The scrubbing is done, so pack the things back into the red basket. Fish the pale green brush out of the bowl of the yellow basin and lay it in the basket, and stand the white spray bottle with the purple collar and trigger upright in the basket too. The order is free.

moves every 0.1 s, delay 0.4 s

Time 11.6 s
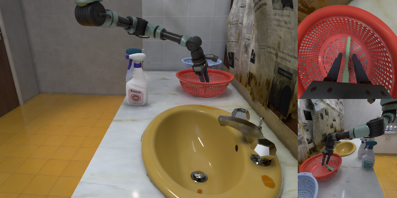C521 R574597519536593511445530423034e485520543

R500476500e500477500
R500473500e500475501
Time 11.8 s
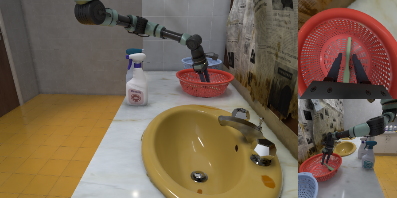C521 R574595519536593511445530423034e485518543

R500476500e500477500
R500478500e500478500
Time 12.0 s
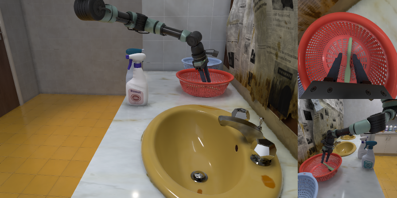C521 R574590519536593511445530423034e485514543

R501479500e500479500
R501481500e500481500
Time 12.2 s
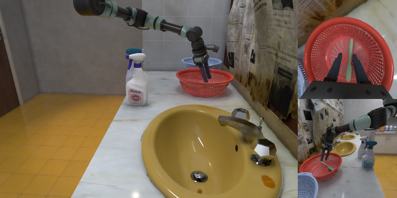C521 R574584519536593511445531423034e485509544

R500482500e500482500
R500481501e500481500
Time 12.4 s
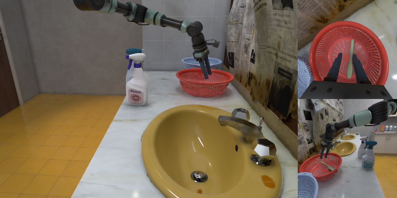C521 R574579519536593511445530423034e485504544

R500480501e500480500
R500480500e500480500
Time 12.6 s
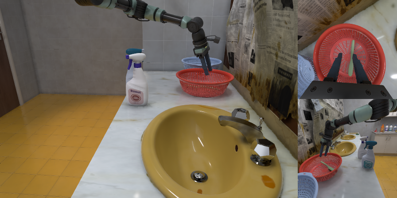C521 R574575519536593511445530423034e485499544

R500481500e500481500
R500482500e500481500
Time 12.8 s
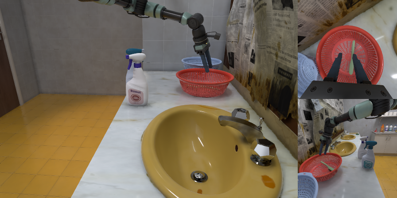C521 R574570519536593511445530423034e485495544

R500480500e500480500
R500480500e500480500
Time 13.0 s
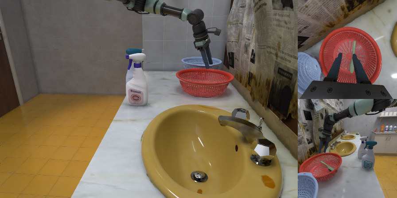C521 R574567519536593511445530423034e485491544

R500481500e500481500
R500481500e500481500
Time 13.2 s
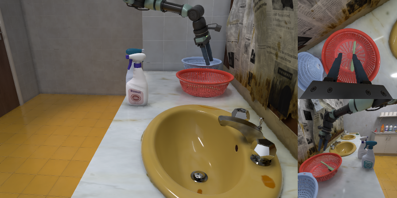C521 R574562519536593511445530423034e485486544

R500481500e500481500
R500481500e500481500
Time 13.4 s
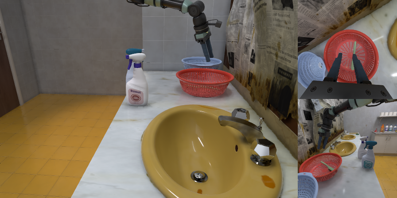C521 R574557519536593511445530423034e485482544

R500481500e500481500
R500481500e500481500
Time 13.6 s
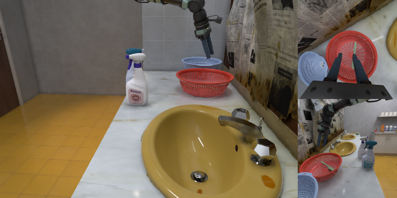C521 R574554519536593511445530423034e485478544

R500482500e500482500
R500483500e500483500
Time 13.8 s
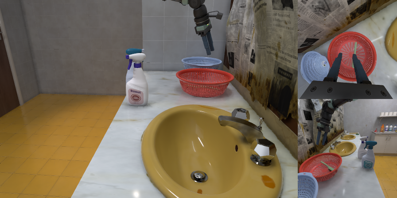C521 R574549519536593511445530423034e485473544

R500483500e500483500
R500483500e500482500
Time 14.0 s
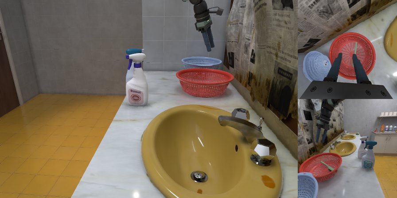C521 R574545519536593511445530423034e485469544

R500483500e500482499
R500483500e500482499
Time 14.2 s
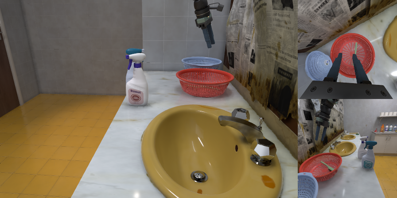C521 R574541519536593511445530423034e485465544

R500486500e501484499
R500491500e501489499
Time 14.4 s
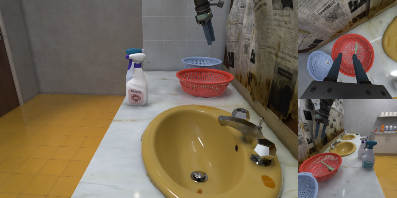C521 R574537519536593511445530423034e485461544

hold
hold
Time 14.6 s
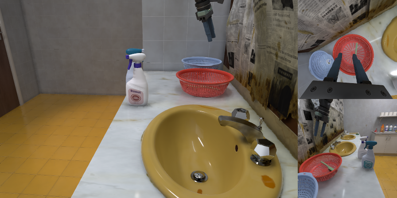C521 R574534519536593511445531423034e485457544

hold
hold
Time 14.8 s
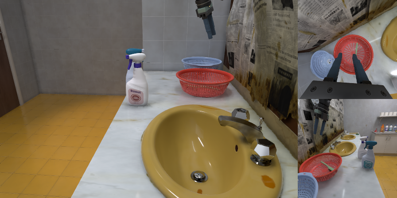C521 R574531519536593511445531423034e485454544

R498499499500500500522
R490499495500499500500
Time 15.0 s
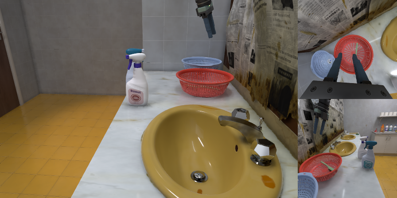C521 R574530519536593511445531423034e485452543

R480500492500497500500
R469501488499493500500
R460502485498489501500
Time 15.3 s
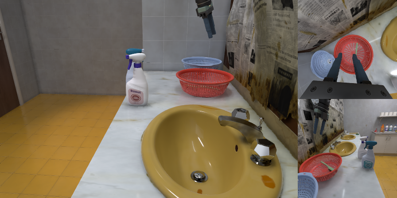C521 R574530519536593511445530423034e485453543

R457502483498486501500
R456502483498483501500
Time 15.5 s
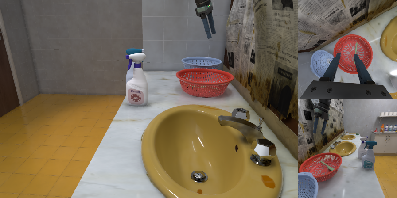C521 R573530518536593511445530422052e484452544

R456502483498482501500
R456502483498482501500
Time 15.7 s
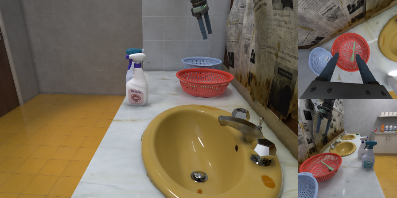C521 R568530517536593512447530421056e481453546

R456502482497482501500
R456502483497482501500e489518499
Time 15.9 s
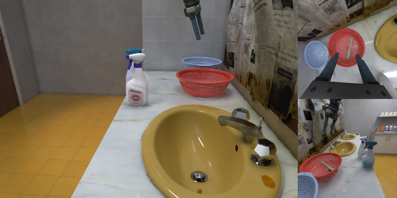C521 R556530512534593514457529414056e477454549

R456503483498482501500
R456504483498482500500
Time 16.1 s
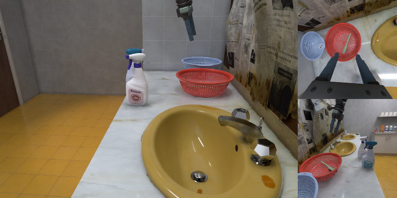C521 R549531509532593516466527410056e475456550

R456504482498482500500
R457505482498481500500e502507496
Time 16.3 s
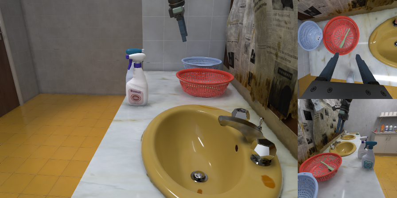C521 R537531505529594519482525405056e472458550

R457506482498481500500e512495497
R457508483498482500500e517491496
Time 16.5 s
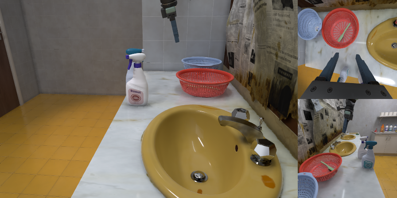C521 R530531502526594521492524403056e470463550

R458509483498483501500e520493493
R460508484498485501500e521495490
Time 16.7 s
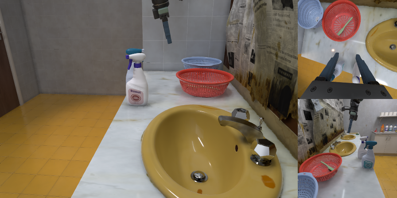C521 R517533497523595523508522403056e468467549

R465508486498489500500e517499489
R471507488499493500500e517499488
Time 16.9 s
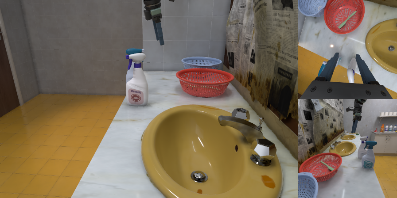C521 R508534493520595525522520405056e470466548

R480505491e515499489
R487504495e510499493
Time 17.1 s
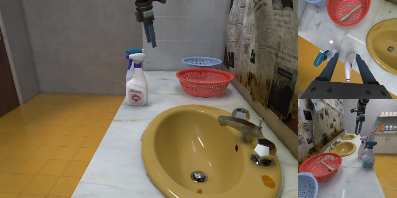C521 R498536489517595525534519408056e475464546

R493502498e504500497
Re501500499
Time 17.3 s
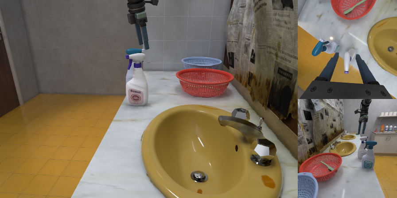C521 R490538486515595526542517411056e478464544

hold
hold
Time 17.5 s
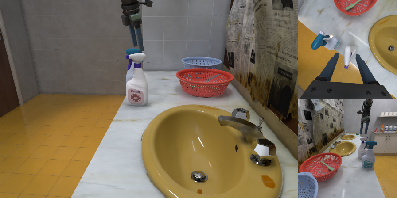C521 R486539484514595526544517412056e482464541

R502511501500499499500
R504522502499498499500
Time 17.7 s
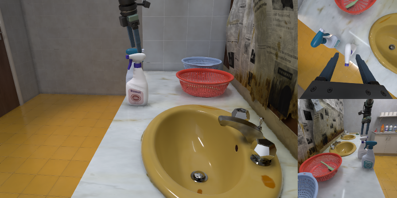C521 R484539484514596526544517412056e483464541

R504526504499498499500
R504526505
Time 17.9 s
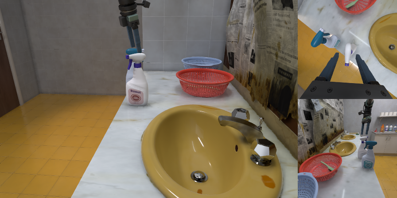C521 R484539484514596526544517412056e483464541

R503520504
R502513503
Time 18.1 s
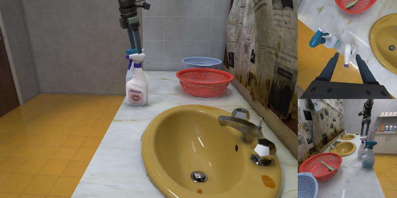C521 R484543484515595526545517413056e483464540

R501506502
hold
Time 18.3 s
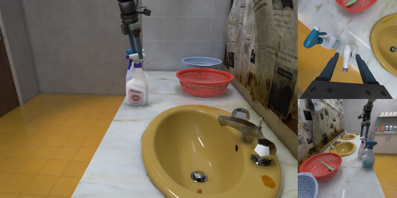C521 R485548485515596526547516413056e482465541

hold
R500500500500500500460
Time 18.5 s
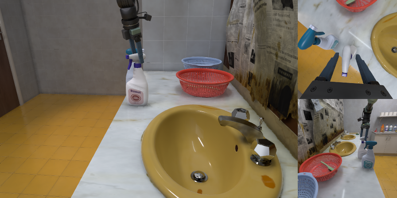C521 R486552485515596525547516413056e482466540

R500500500500500500460
R500500500500500500460
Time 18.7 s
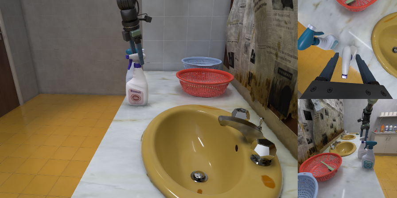C521 R486553486515596525547516413056e482467540

R500500500500500500463
hold
R499500502
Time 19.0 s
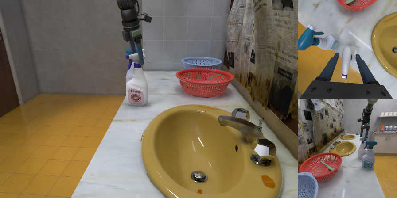C521 R486553486515596525547516413052e481467541

R500499502
R503493501
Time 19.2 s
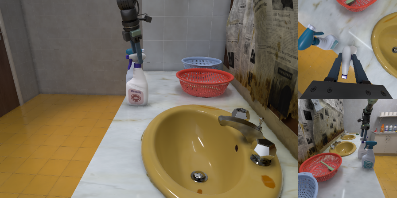C521 R486553486515596525547516413032e481467541

R508485502
R517475502501501501500
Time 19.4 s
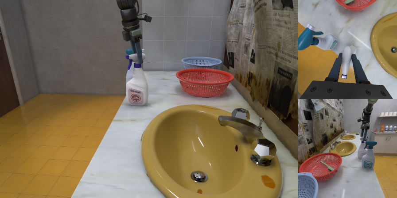C521 R486553485516596524547514413030e481466541

R525468505501502500500
R533468511500505500500
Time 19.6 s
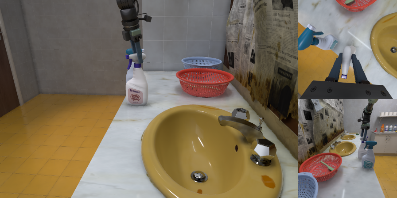C521 R486553486516596524547514413027e481466541

R538472517500508500500e494467515
R542476521500510499500
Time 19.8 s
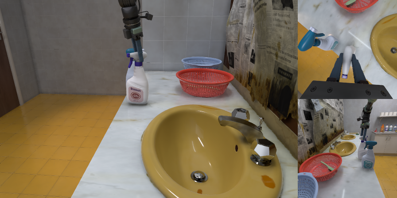C521 R488550486515596525547515413026e482464541

R543479522500512499500
R544481523501512499500
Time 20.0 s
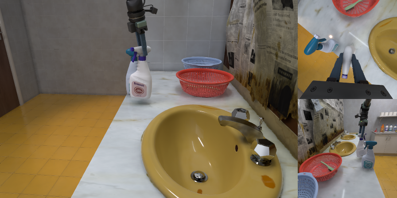C521 R493543487515596525545516412026e483459543

R544482523501511499500
R544485525501512499500
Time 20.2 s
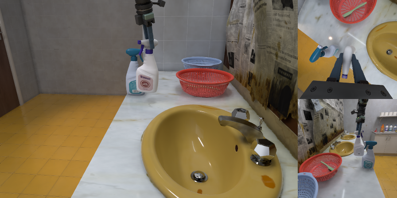C521 R501537491515596524540516410026e482452546

R544488526500512499500
R544490527500512499500
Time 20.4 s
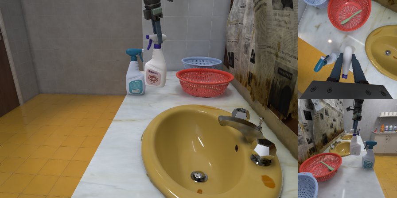C521 R511533495518596522532516407026e480445549

R544493527501512499500
R544496529501512499500
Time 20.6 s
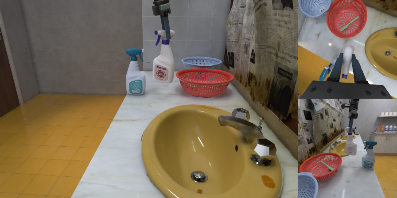C521 R518530499519596521526516405026e478439550

R543498528501511500500
R543499529501511500500
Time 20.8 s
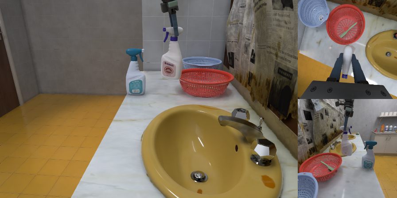C521 R530526506522596519515516402026e477435551

R542500528500512499500
R541500528500511499500
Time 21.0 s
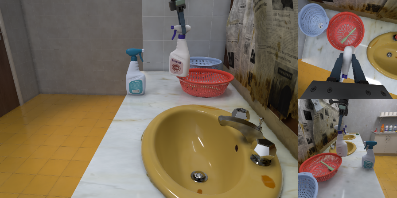C521 R540525512523596517507516401026e477433551

R538499526501509499500
R532499522501506499500
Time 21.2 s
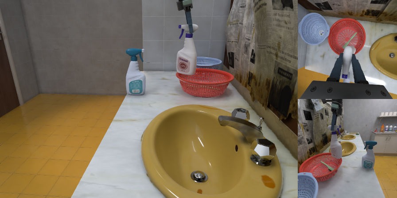C521 R550525519524596515498516401026e479433550

R525500517501503499500
R518499512501502500500
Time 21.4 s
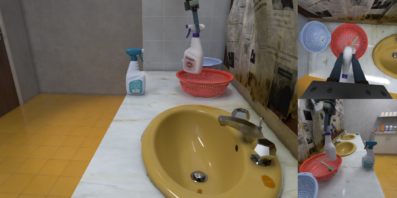C521 R559525525526596512490515402026e481435549

R512499509
hold
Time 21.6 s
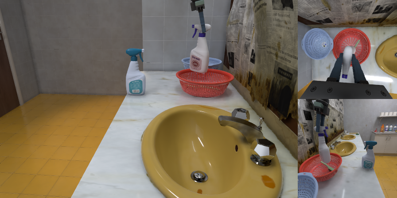C521 R568525530527596510483515403026e484437546

hold
R500498500
